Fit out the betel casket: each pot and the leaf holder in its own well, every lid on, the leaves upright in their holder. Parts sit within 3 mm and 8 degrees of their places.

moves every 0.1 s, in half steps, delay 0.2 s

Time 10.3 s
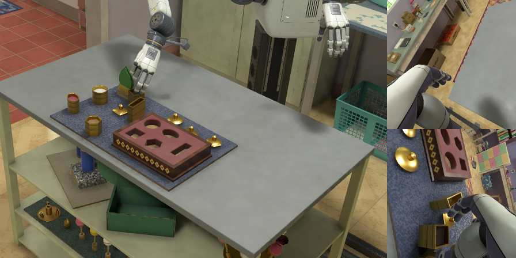C533 R473748699462592506490503401060t515509624i524584625m506584625r490540566l479539560e479672797 L625698693500600500484500599096t515512623i521394624m504394625r487393622l472396602e704643730

R494500499502538503500
R496500498502536503500
R496500498500536504500
R494500499499538503500
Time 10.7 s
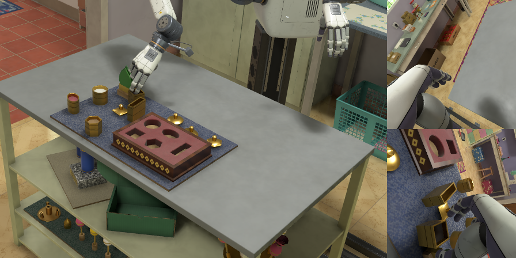C533 R472748699464592517463502407060t515509624i524584625m506584625r490540566l479539560e477675791 L625698693500600500484500599096t515512623i521394624m504394625r487393622l472396602e704643730

R494500499501538502500
R494502499502536503500
R494502499502536503500
R494502499502536503500
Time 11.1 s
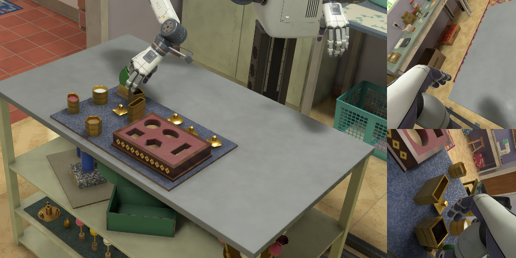C533 R471748699468591526440501420060t515509624i524584625m506584625r490540566l479539560e476677784 L625698693500600500484500599096t515512623i521394624m504394625r487393622l472396602e704643730

R494500499502538503500
R494502499501536502500
R496504498501528502500
R497506499501520502500
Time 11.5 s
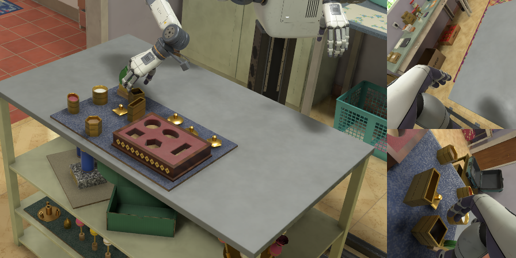C533 R470748700473590534423501437060t515509624i524584625m506584625r490540566l479539560e476680775 L625698693500600500484500599096t515512623i521394624m504394625r487393622l472396602e704643730

R498504501
hold
R500500500500500500500
hold
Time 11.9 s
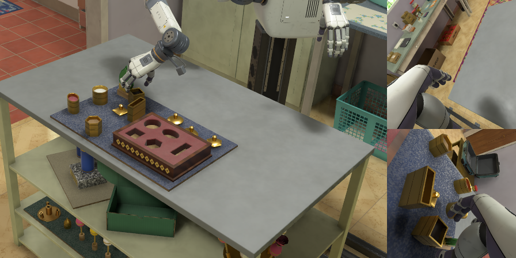C533 R470749699478590538414500449060t515509624i524584625m506584625r490540566l479539560e477682770 L625698693500600500484500599096t515512623i521394624m504394625r487393622l472396602e704643730

R500506500t500505500i500495500m500495500
R500518500
R500528500t500505500i500495500m500495500
R500530500t500504500i500495500m500495500
R500526500t500504500i500495500m500495500
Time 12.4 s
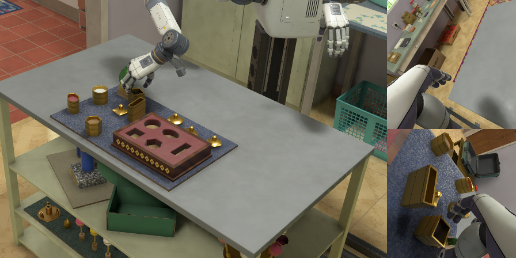C533 R470751700478590538414500449052t515513625i524580625m506580625r490540566l479539560e477682770 L625698693500600500484500599096t515512623i521394624m504394625r487393622l472396602e704643730

R498518501t500504500i500495500m500495500
R500512500t500504500i500495500m500495500
Rt500504500i500495500m500495500
Rt500501500i500499500m500499500
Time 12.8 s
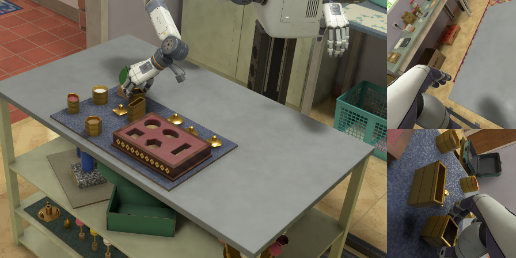C533 R470756700478590538414500450042t515517625i524574625m506574625r490540566l479539560e477682768 L625698693500600500484500599096t515512623i521394624m504394625r487393622l472396602e704643730

Rt501508499i500498500m500497499r500500499l500500499
Rt501515497i499495499m500495498r500500497l500500497
Rt502518496i499492498m500493497l501500497
R498498501r500500497
R498492501t501518496i499490498m500490497r500500497l501501498
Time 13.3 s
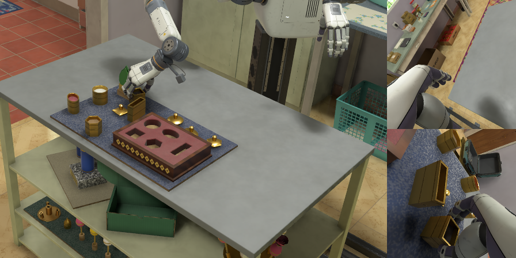C533 R470756700478590538414500449039t515519624i524573626m506572625r490540565l479539559e477682768 L625698693500600500484500599096t515512623i521394624m504394625r487393622l472396602e704643730

R499476498m500490498l500500498
R501454494r500500497l500500498
R503428489500496500500r500500497l500500498
R503418475500492500500
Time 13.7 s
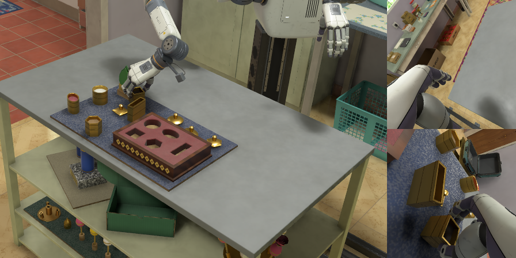C533 R470756700478590538414500449038t516520624i524573625m506572625r490540562l479540556e477682769 L625698693500600500484500599096t515512623i521394624m504394625r487393622l472396602e704643730

R504430443500488500500r500501497l500501498
R506452416500486500500
R506474400501486502500
R508488396501486502500r499501499l500501499
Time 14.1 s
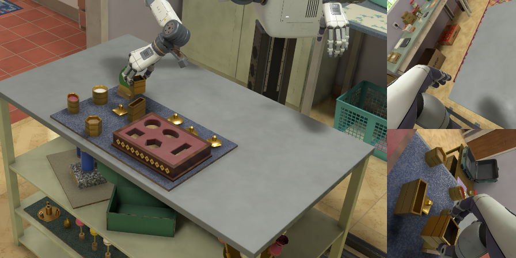C533 R470739693476590536417500445038t516520624i524572625m506572625r491540559l479540553e477682768 L625698694500600500484500599096t515512623i521394624m504394625r487393622l472396602e704643730

R510496395500486500500e523516417
R508498396498486501500e529512418
R508498396498486501500r500501499l500501499e534510419
R508500396498486501500e538506422
